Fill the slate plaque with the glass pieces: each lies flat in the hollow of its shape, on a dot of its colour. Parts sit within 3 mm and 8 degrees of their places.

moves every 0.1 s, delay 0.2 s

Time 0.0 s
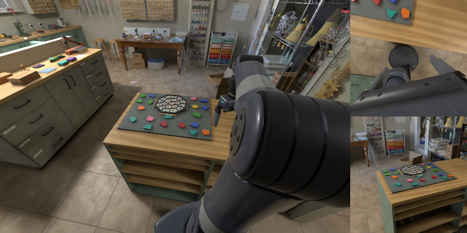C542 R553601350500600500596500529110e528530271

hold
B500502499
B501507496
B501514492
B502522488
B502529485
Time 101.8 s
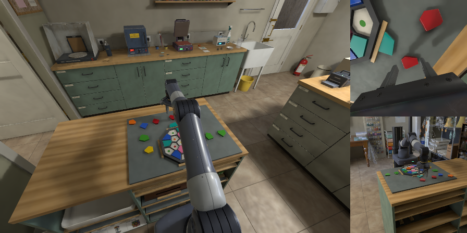C542 R492661431500600499412501548060e509587350

hold
hold
R500504499
R500509500
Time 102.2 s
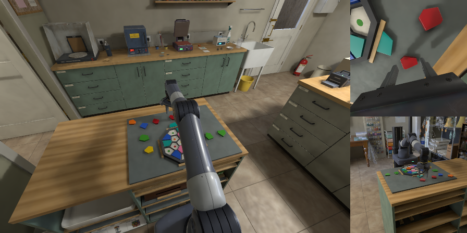C542 R492661431500600499412500548060e509587350

R500513500500501501500
R501514500
R501510499
R501505499
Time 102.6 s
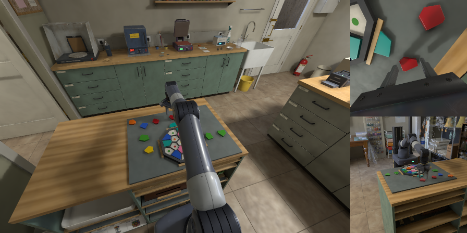C542 R492666431499600499413500549060e509589351

R500502499
hold
hold
R501499499501500500485
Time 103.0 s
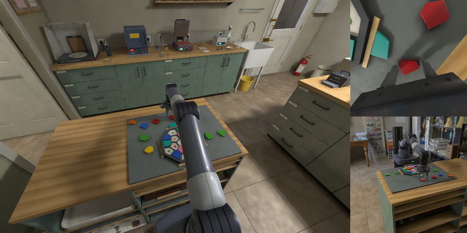C542 R492668431499600499413500549060e509590351

hold
R501499499500500500500
hold
hold
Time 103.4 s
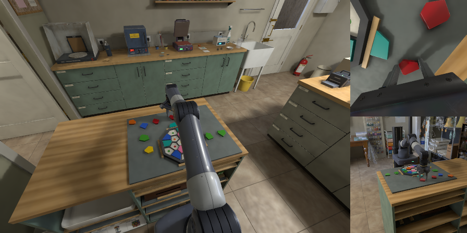C542 R492668431499600500413499549049e509589351

R500499499500500500496
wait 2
R501493499
R501487499
R502479498500503500500
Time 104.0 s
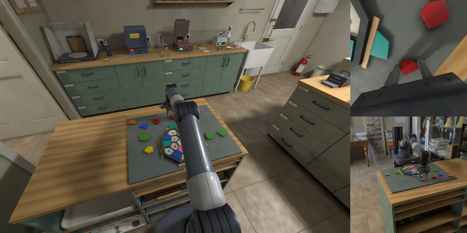C542 R492668431500600500413500549048e509589351

R503476495500507500500
R506479489500517500500
R510484482500529500500
R515491476500541500500
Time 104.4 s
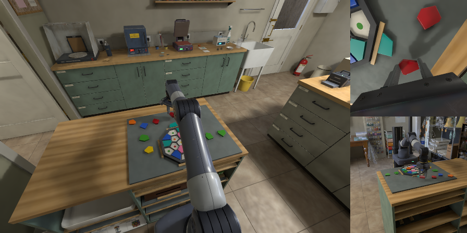C542 R493659429500600500420500560048e510582348

R517496472500548500500
R518499470500552500500
R518499469500552500500
R518499470500552500500
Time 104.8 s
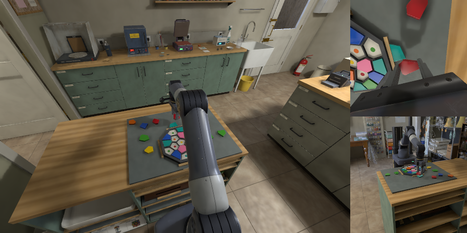C542 R499657419500600501467499594048e513571342

R519498469499553500500
R519499469499552500500
R518499469500553500500
R518499469500553500500
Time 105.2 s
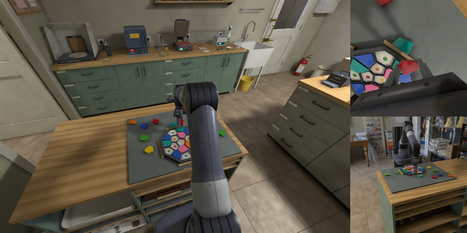C542 R508657405500600500552499585048e518557331

R518499469499552500500
R518500470499552500500
R517502471500550500500
R516504474500544500500
